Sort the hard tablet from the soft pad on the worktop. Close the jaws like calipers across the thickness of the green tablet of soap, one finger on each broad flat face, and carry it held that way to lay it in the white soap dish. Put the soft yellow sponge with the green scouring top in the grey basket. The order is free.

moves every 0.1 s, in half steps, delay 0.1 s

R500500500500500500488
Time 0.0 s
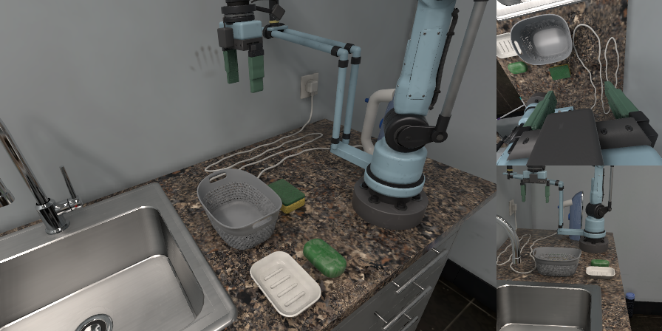C531 R495541409500600500446500584094

R506514497500510500500
R515534492497526501500
R525556486496546500500
R535576482495562502500
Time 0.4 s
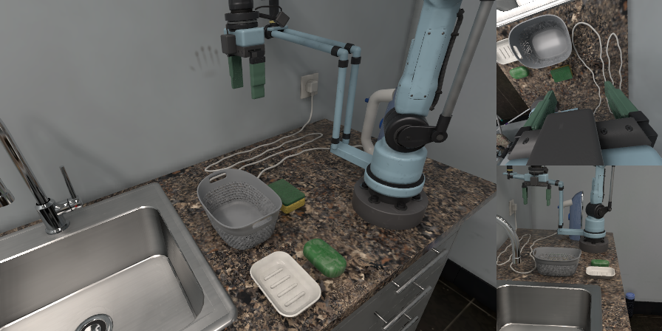C531 R497546408499600499457500590086

R541586479495570502500
R542590477493572501500
R542590477493572501500
R541590479493574501500
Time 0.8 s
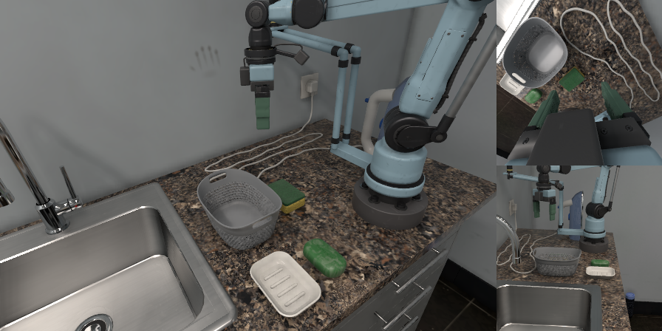C531 R505564403497600496505505600082

R541590479493574501500
R539590478493572501500
R538588480495570502500
R538584480495570502500
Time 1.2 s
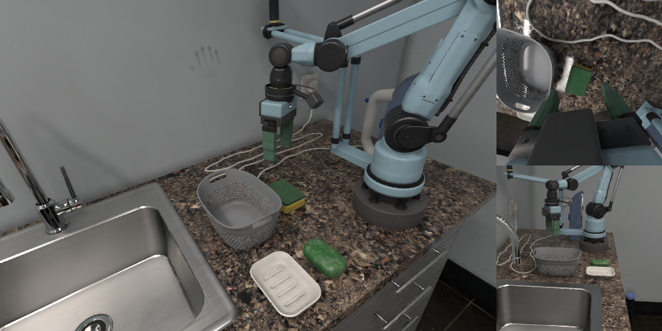C531 R513583399493600493554509584082

R535572482496560500500
R525554486496546500500
R514532494496526500500
hold
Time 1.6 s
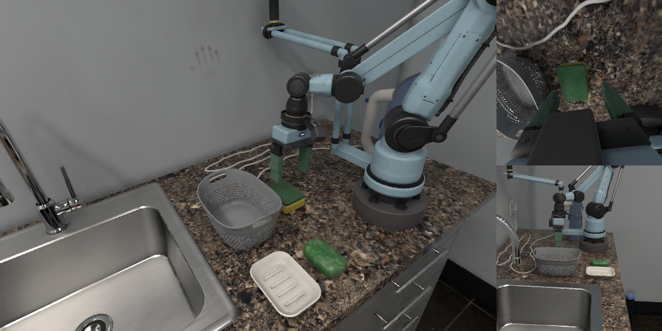C531 R520597396490599494582512556082

R500502500500502500500
hold
hold
R498502499
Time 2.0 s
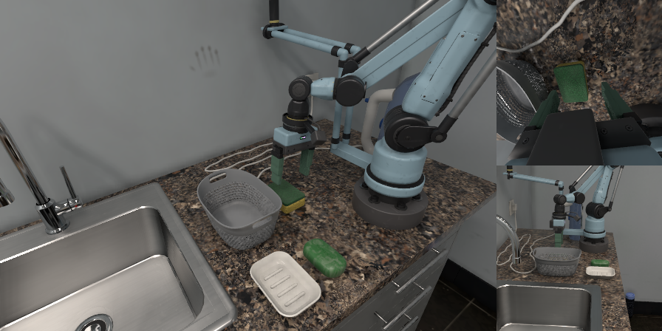C531 R520598396490599493583512554082

R494516494
R487530491
R483540489
R483542489
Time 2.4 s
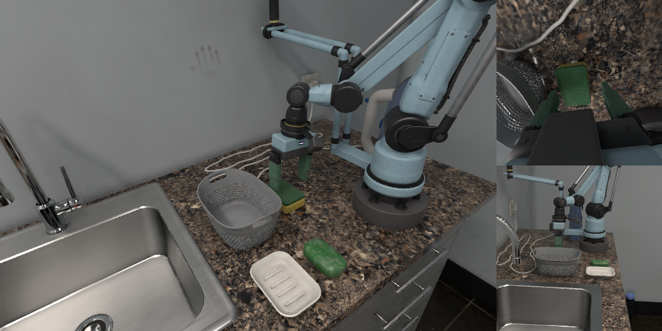C531 R518602394490599494583512554082

R485538490
R489532492
R494518494
hold
